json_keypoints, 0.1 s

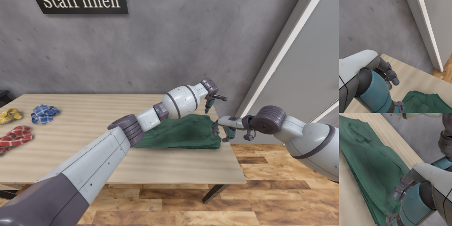R 572 -285 927, 0 0 -100, 84 54 0, 34, tips 21 31 153, 30 85 154, 6 86 154. L 810 -273 924, 1 0 -100, -88 47 -1, 40, tips 21 -28 153, 30 -88 155, 6 -88 155. Base. Head 0 43. Camera 197 0 1451, 73 0 -68, 0 -100 0
{"right": {"points": [571.8, -285.2, 1046.5, 549.2, -299.5, 926.5, 594.8, -270.0, 926.6], "thumb": [21.4, 30.7, 153.3], "index": [29.7, 85.4, 154.2], "middle": [5.7, 85.5, 154.5]}, "left": {"points": [808.3, -273.1, 1044.1, 783.2, -259.4, 923.7, 836.3, -287.4, 924.5], "thumb": [21.5, -27.7, 153.4], "index": [30.3, -88.3, 154.6], "middle": [5.7, -88.0, 154.5]}, "base": [0.0, 0.0, 0.000], "head": [0.000, 0.750]}

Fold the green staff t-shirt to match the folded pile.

{"right": {"points": [576.0, -282.9, 1052.4, 552.6, -297.7, 932.3, 599.7, -267.2, 932.5], "thumb": [21.4, 29.7, 153.3], "index": [29.8, 85.9, 154.3], "middle": [5.7, 86.5, 154.5]}, "left": {"points": [803.1, -248.1, 1048.2, 781.2, -236.2, 927.9, 827.8, -260.7, 928.5], "thumb": [22.0, -34.8, 152.4], "index": [29.8, -83.6, 154.1], "middle": [5.7, -85.3, 154.0]}, "base": [-0.1, 0.0, 0.000], "head": [0.000, 0.749]}
